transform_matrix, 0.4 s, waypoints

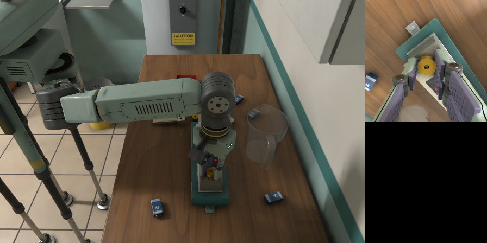R 750 -294 116, 0 0 -100, -84 54 -1, 23. Base. Camera 730 -742 702, -9 73 -68, 99 10 -2
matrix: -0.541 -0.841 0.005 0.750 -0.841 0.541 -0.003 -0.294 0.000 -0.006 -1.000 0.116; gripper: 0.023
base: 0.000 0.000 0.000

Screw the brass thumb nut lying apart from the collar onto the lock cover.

matrix: -0.930 -0.366 0.003 0.748 -0.366 0.930 -0.005 -0.294 -0.001 -0.006 -1.000 0.116; gripper: 0.000
